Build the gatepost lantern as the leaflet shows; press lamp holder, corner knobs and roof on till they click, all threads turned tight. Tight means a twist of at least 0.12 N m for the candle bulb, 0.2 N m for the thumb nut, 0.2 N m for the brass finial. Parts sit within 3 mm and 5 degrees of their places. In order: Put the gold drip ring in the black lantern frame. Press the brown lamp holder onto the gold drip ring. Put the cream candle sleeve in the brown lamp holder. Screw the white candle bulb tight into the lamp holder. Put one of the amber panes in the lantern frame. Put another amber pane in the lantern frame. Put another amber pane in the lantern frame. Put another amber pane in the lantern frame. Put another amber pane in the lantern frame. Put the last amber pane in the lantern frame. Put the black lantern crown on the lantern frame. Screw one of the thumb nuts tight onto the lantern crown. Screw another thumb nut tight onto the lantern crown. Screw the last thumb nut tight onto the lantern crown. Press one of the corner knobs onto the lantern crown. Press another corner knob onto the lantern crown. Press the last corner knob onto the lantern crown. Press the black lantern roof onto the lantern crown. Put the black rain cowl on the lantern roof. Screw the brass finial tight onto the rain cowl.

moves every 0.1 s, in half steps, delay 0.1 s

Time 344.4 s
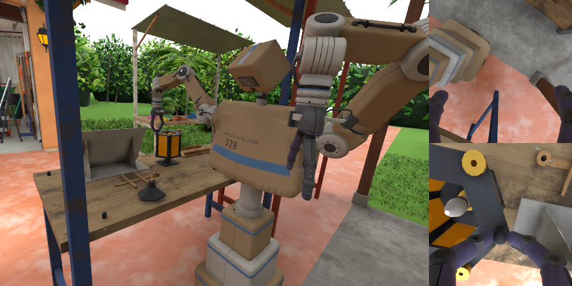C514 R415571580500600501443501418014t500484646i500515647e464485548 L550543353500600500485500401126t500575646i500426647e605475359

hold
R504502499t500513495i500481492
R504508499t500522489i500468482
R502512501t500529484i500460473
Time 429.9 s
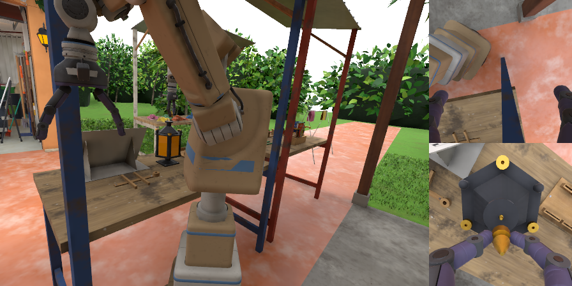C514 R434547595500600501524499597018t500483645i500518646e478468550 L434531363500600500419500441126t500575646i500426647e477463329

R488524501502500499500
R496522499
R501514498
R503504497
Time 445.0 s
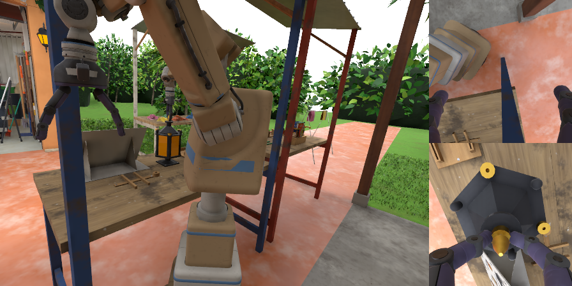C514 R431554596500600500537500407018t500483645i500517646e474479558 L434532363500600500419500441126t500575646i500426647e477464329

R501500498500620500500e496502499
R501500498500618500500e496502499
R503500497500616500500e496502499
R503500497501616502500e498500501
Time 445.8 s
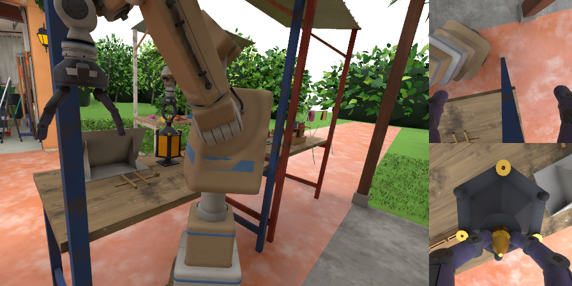C514 R431554596500600500402500482017t500483645i500517646e474480559 L434531363500600500419500441126t500575646i500426647e477463329

R504498499501618502500t500509497i500486495e498500501
R503496497501620502500t500503499i500495499e498500501
R501494498500610500500t500499500i500501500e495500497
R501494498500568500500t500497500i500503500
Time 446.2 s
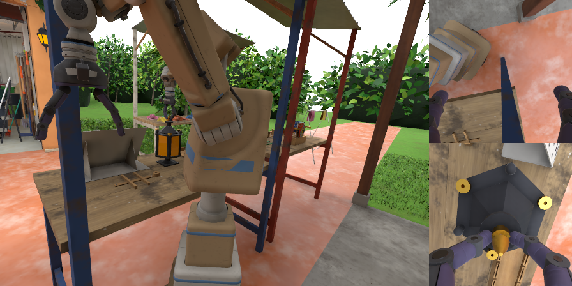C514 R431554596500600500425500566018t500482646i500518646e474479559 L434532363500600500419500441126t500575646i500426647e477464329

Rt500496500i500504500
R503496497501504502500
hold
Rt500499500i500502500
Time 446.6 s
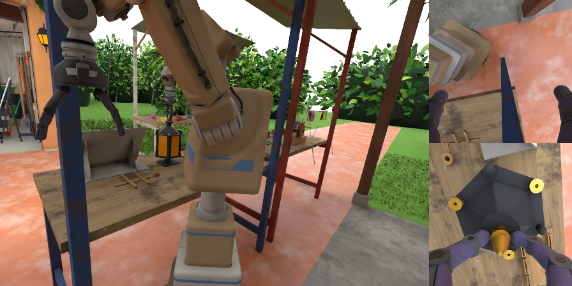C514 R431553596500600500448500586027t500478646i500521646e474479559 L434532363500600500419500441126t500575646i500426647e477463329

Rt500499500
Rt500499500
R503496497500474500500t500499500
R503496497500426500500
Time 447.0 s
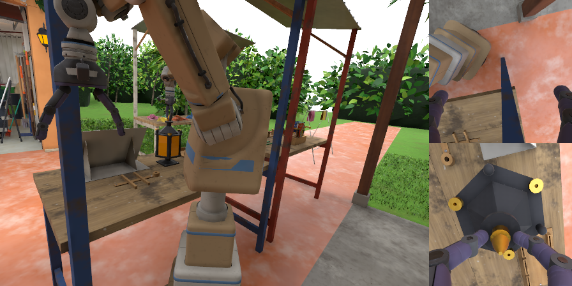C514 R431553596500600500442500582030t500477646i500523647e474479559 L434531363500600500419500441126t500575646i500426647e477463329

R503496497502394499500
R503496497502384499500
R503496497500386500500
R501496498500384500500
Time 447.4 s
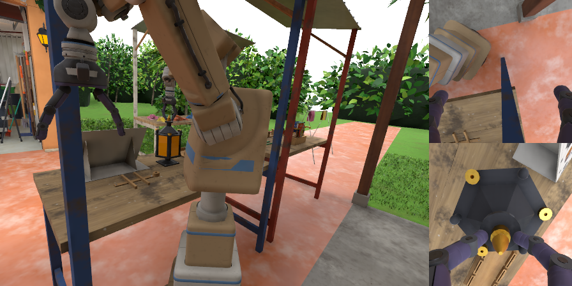C514 R431553596500600500403500524030t500476646i500523647e475476557 L434531363500600500419500441126t500575646i500426647e477463329

R502496499500380500500
R502496499500382500500
R503496497500384500500
R503496497502384499500
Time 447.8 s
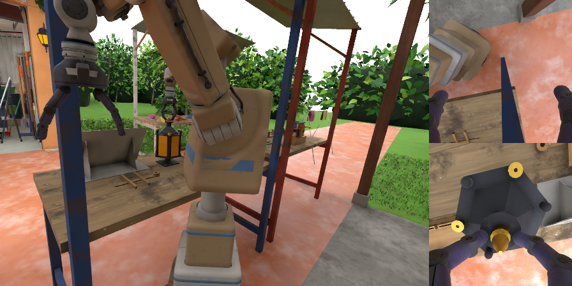C514 R431553596500600500420500440030t500476646i500523647e474473554 L434531363500600500419500441126t500575646i500426647e477463329

R503496497500384500500
R501496498500384500500
R501496498501382502500
R503496497501382502500
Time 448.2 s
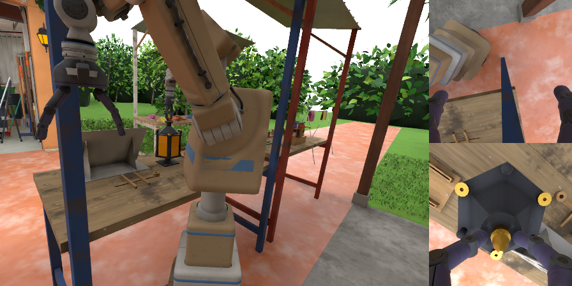C514 R431553596500600500494500400030t500476646i500523647e474470551 L434531363500600500419500441126t500575646i500426647e477463329

R503496497500382500500
R501496498500384500500e492502494
R501496498500382500500
R501496498501382502500e500502500
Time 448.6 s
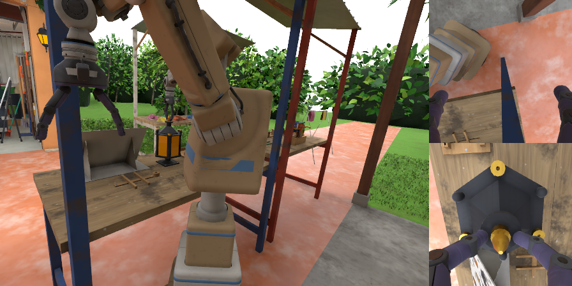C514 R430553596500600500573500431030t500476646i500523647e472469549 L434532363500600500419500441126t500575646i500426647e477463329

R503496497501382502500e501502504
R503496497500384500500e499502502
R503496497502382499500
R501498498502384499500e498502501
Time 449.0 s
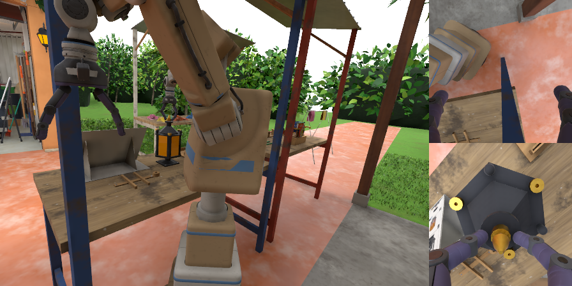C514 R431553596500600500599500512030t500476646i500523647e473469549 L434531363500600500419500441126t500575646i500426647e477463329

R501496498500382500500
R503496497500384500500e499504502
R504496499500382500500t500504500i500495500
R503496497500382500500e499502502
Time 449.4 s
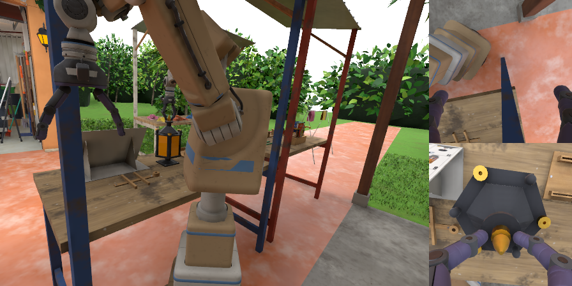C514 R431553596500600500555500584030t500476646i500523647e473469548 L434532363500600500419500441126t500575646i500426647e477464329

R503496497500408500500t500504500i500495500
R501496498500456500500t500501500i500499500
R501496498500488500500t500503499i500494498
Rt500508497i500487495
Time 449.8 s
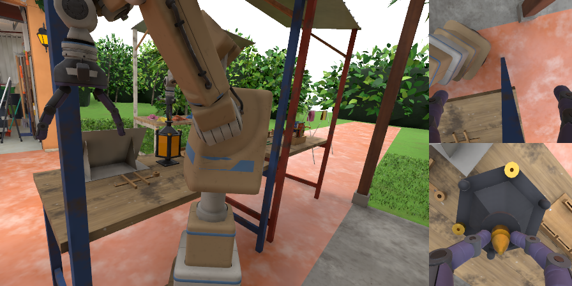C514 R431553596500600500505500600022t500480646i500519647e472469548 L434531363500600500419500441126t500575646i500426647e477463329

Rt500512495i500481492
R503496497500528500500t500511496
R503498497500574500500t500511496i500482493
R503498497500606500500
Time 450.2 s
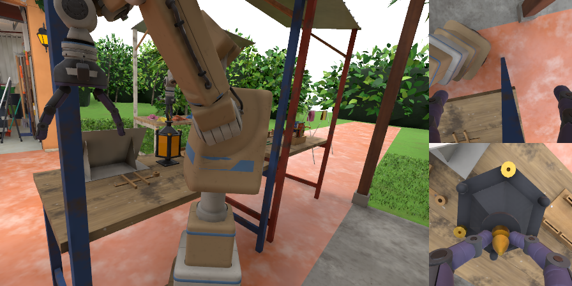C514 R431553596500600500521500598018t500483645i500517646e473469548 L434531363500600500419500441126t500575646i500426647e477463329

R501500498500616500500
R501500498500622500500
R501500498500620500500
R501502498500620500500
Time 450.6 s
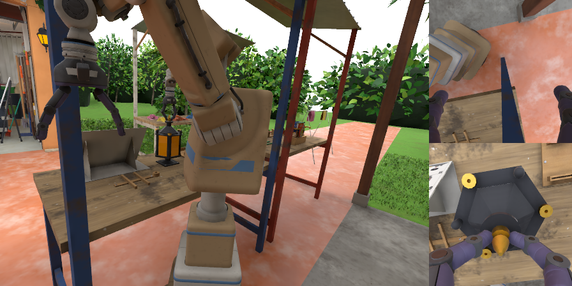C514 R431553596500600500588500547018t500483645i500517646e474471551 L434531363500600500419500441126t500575646i500426647e477463329

R501502498500618500500e501522520
R501500498500618500500
R501502498500618500500
R501502498500618500500
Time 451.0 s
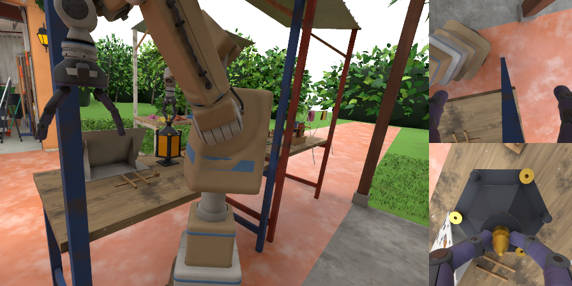C514 R431554596499600500592500461017t500483645i500517646e475474555 L434531363500600500419500441126t500575646i500426647e477463329

R501500498500618500500
R501500498500620500500
R501502498500622500500
R502502499500618500500e491512504
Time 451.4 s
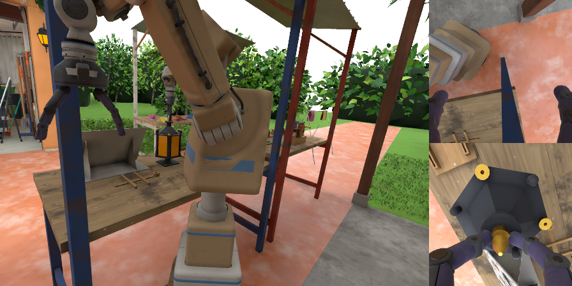C514 R431554596499600500528501404017t500483645i500517646e474478558 L434532363500600500419500441126t500575646i500426647e477463329

R502502499500618500500e492506500
R501500498500618500500e493502498
R502502499500618500500e496502499
R502502499500618500500e496502499
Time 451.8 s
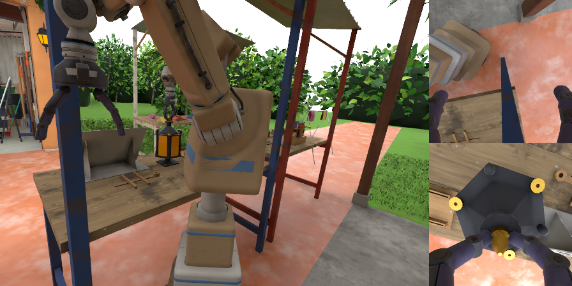C514 R431554596500600500443500418017t500482645i500517646e474479559 L434532363500600500419500441126t500575646i500426647e477464329

R504500499500618500500e498502499
R504500499501620502500e498502501
R502502499501618502500e499504502
R504502499500620500500e496504501
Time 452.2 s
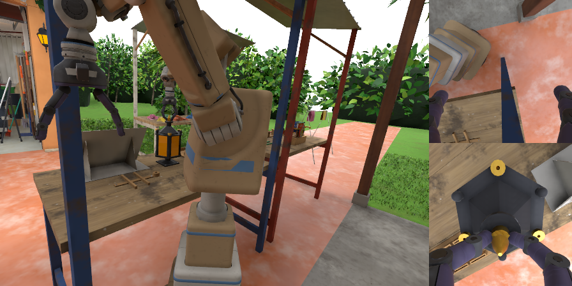C514 R431554596500600500400500493017t500482645i500517646e474479559 L434532363500600500419500441126t500575646i500426647e477464329

R504502499500618500500e496502499
R504500499500618500500t500505498i500491497e498502499
R504496499501620502500t500499500i500499500
R504494499501594502500t500498500i500502500e496504501
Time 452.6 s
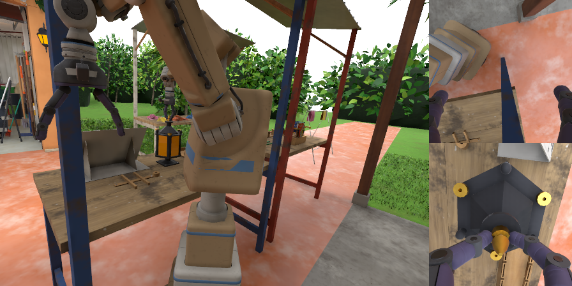C514 R431554596500600500432500573018t500482645i500517646e474479559 L434532363500600500419500441126t500575646i500426647e477463329

R503496497500546500500t500496500i500503500
hold
Rt500499500
hold
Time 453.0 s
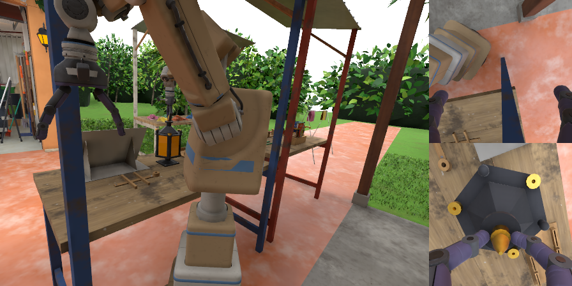C514 R431553596500600500458500591025t500478645i500520646e473480559 L434531363500600500419500441126t500575646i500426647e477464329

R503496497500474500500t500499500i500502500
R504496499500432500500t500498501i500503501
R502496499500400500500
R501496498500388500500
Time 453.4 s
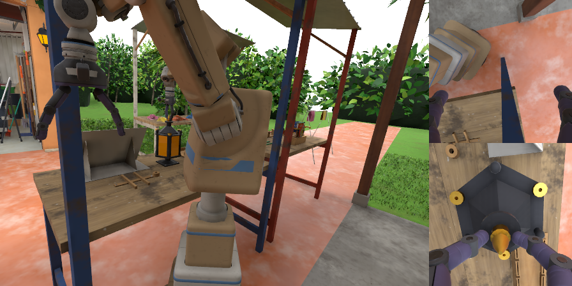C514 R431553596500600500431500572029t500477646i500522646e474479558 L434531363500600500419500441126t500575646i500426647e477464329

R503496497500388500500i500501500
R503496497500388500500
R503496497500390500500
R503496497500388500500
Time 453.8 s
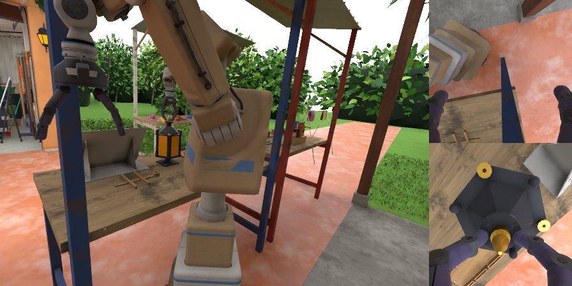C514 R431553596500600500400500497030t500476646i500523647e474475556 L434531363500600500419500441126t500575646i500426647e477464329

R503496497500390500500
R501496498501390502500
R501496498501392502500
R502496499500392500500
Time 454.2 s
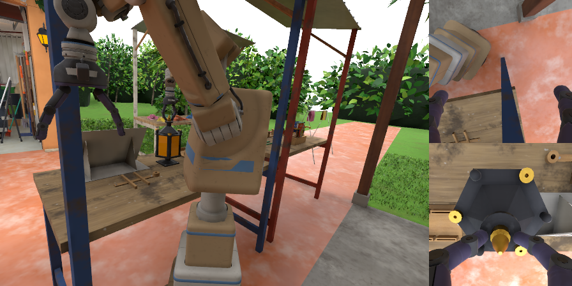C514 R431553596500600500435500424030t500476646i500523647e475472553 L434531363500600500419500441126t500575646i500426647e477464329

R504496499500390500500
R501496498500390500500
R501496498500392500500
R503496497500390500500
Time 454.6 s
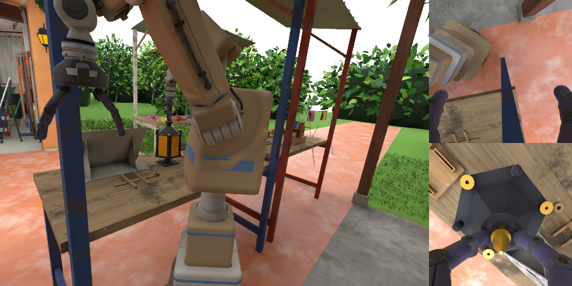C514 R431553596500600500513500401030t500476646i500523647e473470550 L434531363500600500419500441126t500575646i500426647e477464329

R503496497501390502500
R501496498501392502500e500498500
R501496498501390502500
R503496497500390500500e499502502
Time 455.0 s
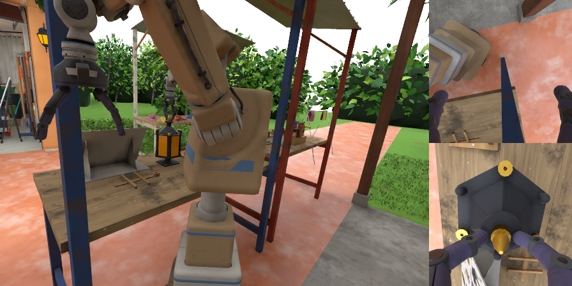C514 R431553596500600500581500441030t500476646i500523647e472469548 L434531363500600500419500441126t500575646i500426647e477463329

R503496497502386499500
R501496498502388499500e498504501
R501496498500392500500
R503498497500388500500e499504502
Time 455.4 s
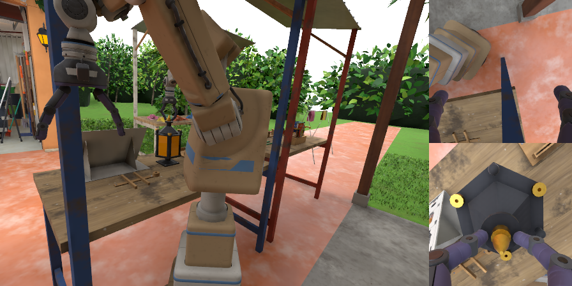C514 R430553596500600500598500521030t500476646i500523647e472469548 L434532363500600500419500441126t500575646i500426647e477463329

R503496497500390500500t500505500i500495500
R503496497500392500500e499502502
R503496497500414500500t500505500i500495500
R501496498500456500500t500502500i500495500
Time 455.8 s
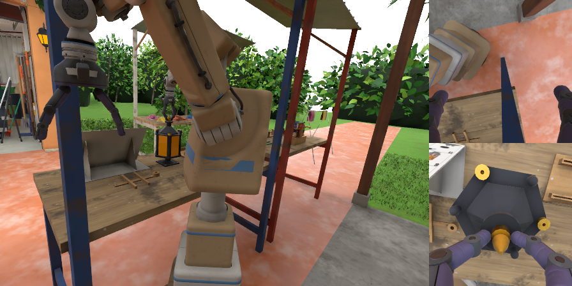C514 R431553596500600500553500585023t500480646i500520647e472469548 L434531363500600500419500441126t500575646i500426647e477463329

Rt500506498i500491497
Rt500517493i500475489
Rt500526487i500463478
R503498497501526502500t500527486i500462477
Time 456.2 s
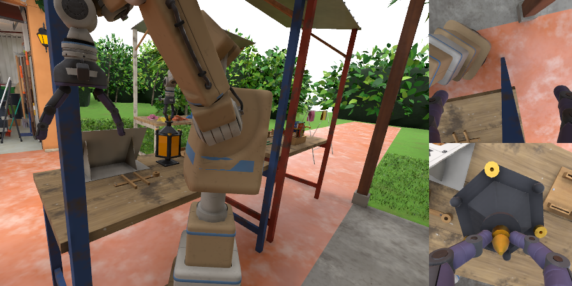C514 R431553596500600500543500590018t500483646i500517646e472469548 L434531363500600500419500441126t500575646i500426647e477464329

R503498497501570502500t500527486i500461477
R503498497500600500500t500527486i500461477
R501500498500612500500i500461476
R501502498500612500500t500528485
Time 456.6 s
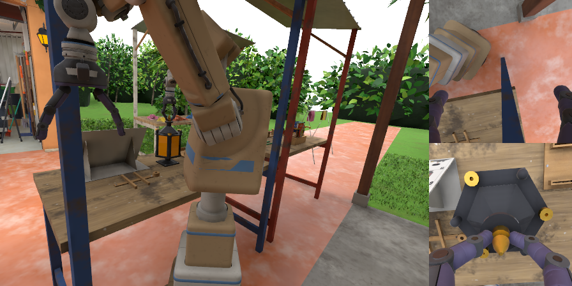C514 R431554596500600500584500554017t500483645i500517646e474470550 L434531363500600500419500441126t500575646i500426647e477463329

R503502497500610500500
R503504497500610500500
R503504497500612500500
R503502497500612500500e497524521
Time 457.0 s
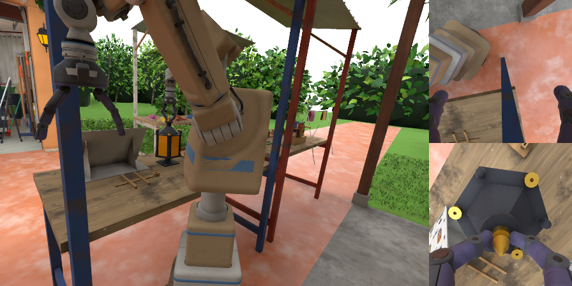C514 R431554596500600501596500473017t500484645i500517646e475472553 L434531363500600500419500441126t500575646i500426647e477463329

R501502498500612500500
R501502498498612501500
R501502498498612501500
R501504498500612500500
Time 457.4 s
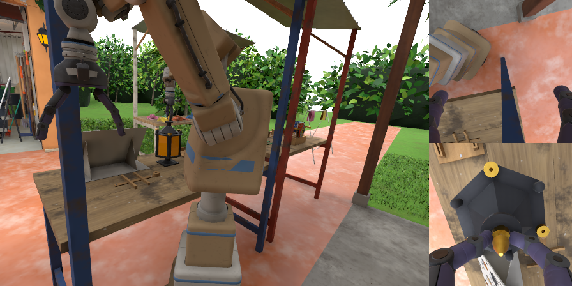C514 R431554596500600500535500406017t500484645i500517646e474477557 L434531363500600500419500441126t500575646i500426647e477463329

R501502498500612500500
R501502498500612500500
R501504498500614500500e495508503
R501502498500594500500
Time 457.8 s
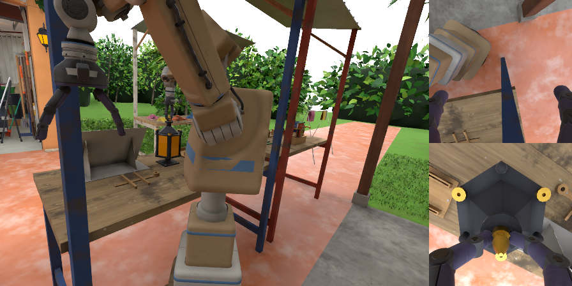C514 R431554596500600500463500407016t500484645i500517645e474480559 L434531363500600500419500441126t500575646i500426647e477463329

R501502498500570500500e498502499
R501502498498550501500
R501502498500542500500
R501502498500540500500e499498498
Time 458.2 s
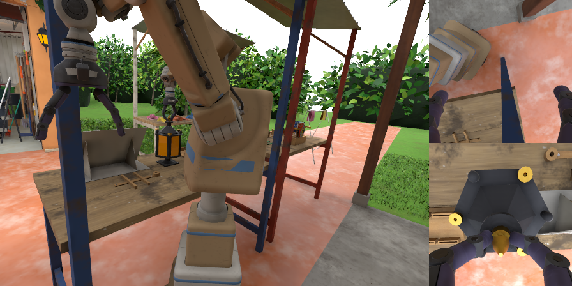C514 R431554596500600500422500437017t500483645i500517645e474480559 L434532363500600500419500441126t500575646i500426647e477464329

R501502498500540500500
R501502498500536500500
R502502499500526500500
R502502499501516502500
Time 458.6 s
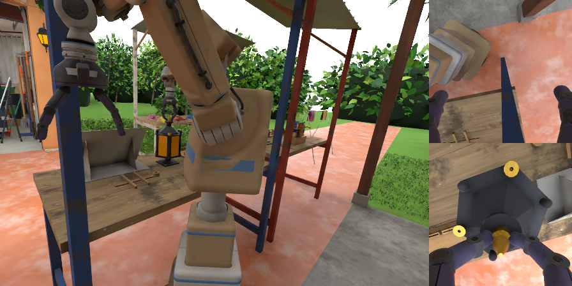C514 R431554596500600500408500460017t500483645i500517645e474480559 L434531363500600500419500441126t500575646i500426647e477463329

R501502498501514502500e502496499
R502498499500498500500e493500498
hold
R502498499
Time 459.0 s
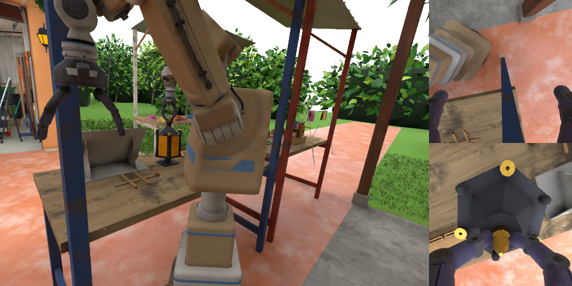C514 R431554596500600500407500463017t500484645i500517645e474479559 L434531363500600500419500441126t500575646i500426647e477463329

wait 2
Rt500520491i500470486
Rt500506498i500491497
Rt500499500i500501500
Rt500497500i500503500
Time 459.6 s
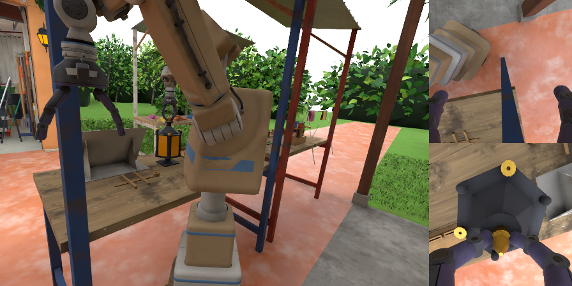C514 R431554596500600500407500463018t500483645i500517646e474480559 L434531363500600500419500441126t500575646i500426647e477463329

Rt500497500i500503500
hold
hold
hold
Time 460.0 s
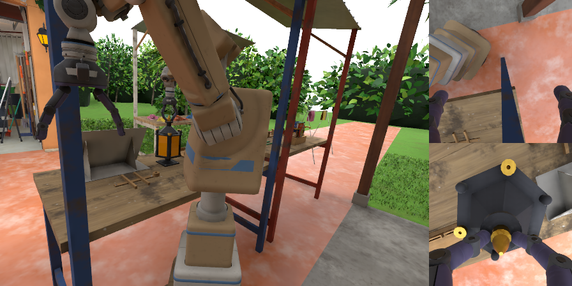C514 R431554596500600500407500463025t500479645i500521646e474480559 L434531363500600500419500441126t500575646i500426647e477463329

R503492495
R503472495t500498500i500501500
R503454497i500502500
R505444495t500498500e481476468
R509444487e490472468
